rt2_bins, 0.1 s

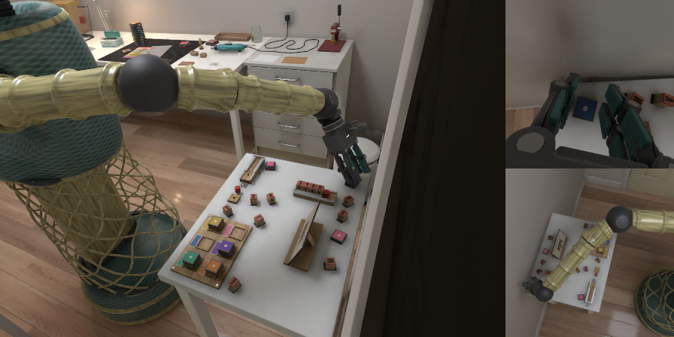R 984 144 815, 52 -23 -82, -39 -92 1, 40. Base. Camera 991 -583 1427, -33 70 -64, 93 35 -10

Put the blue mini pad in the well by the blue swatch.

0 128 128 127 128 128 128 164 128 128 128
